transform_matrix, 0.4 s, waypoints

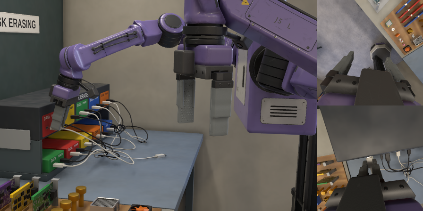R 666 -30 1027, 28 -4 -96, -12 -99 0, 16. L 256 523 1161, 0 0 -100, 48 -88 0, 94. Base. Camera 281 1201 1292, 7 -99 -16, -100 -7 2
right matrix: 0.953 -0.122 0.277 0.666 -0.116 -0.993 -0.037 -0.030 0.280 0.003 -0.960 1.027; gripper: 0.016
left matrix: 0.876 0.483 0.000 0.256 0.483 -0.876 -0.001 0.523 -0.001 0.001 -1.000 1.161; gripper: 0.094
base: 0.000 0.000 0.000

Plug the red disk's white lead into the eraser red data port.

right matrix: 0.953 -0.123 0.279 0.677 -0.117 -0.992 -0.037 -0.032 0.281 0.003 -0.960 1.027; gripper: 0.000
base: 0.000 0.000 0.001
